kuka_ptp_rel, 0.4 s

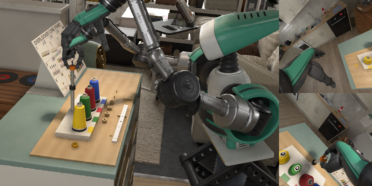R joints 92 36 -44 84 52 -99 30, 634 -222 1102, 1 -2 -100, 100 -1 1, 10, tips 16 29 124, 17 63 125, 6 45 63, -10 43 56, -22 42 51. L joints 119 12 -40 58 47 -115 28, 585 120 1296, 0 -1 -100, -100 0 0, 96, tips 15 12 123, 21 -106 124, 4 -106 125, -13 -107 122, -28 -104 102. Torso joints 196. Base. Camera 602 1126 1627, -17 -89 -43, -99 15 8

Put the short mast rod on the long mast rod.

R: PTP_REL {A1 -0.01, A2 -0.05, A3 -0.03, A4 -0.15, A5 -0.03, A6 0.07, A7 -0.07}
R: GRIP(16.8)
R: SET_thumb({thumb_x -6.2, thumb_y -22.7, thumb_z 5.8})
R: SET_index({index_x 1.2, index_y 24.2, index_z 7.4})
R: SET_middle({middle_x 0.0, middle_y -0.1, middle_z 3.5})
R: SET_ring({ring_x 0.2, ring_y -1.4, ring_z 2.8})
R: SET_little({little_x -0.4, little_y -1.0, little_z 2.2})
L: PTP_REL {A1 0.01, A2 -0.06, A3 -0.04, A4 -0.18, A5 -0.03, A6 0.10, A7 -0.06}
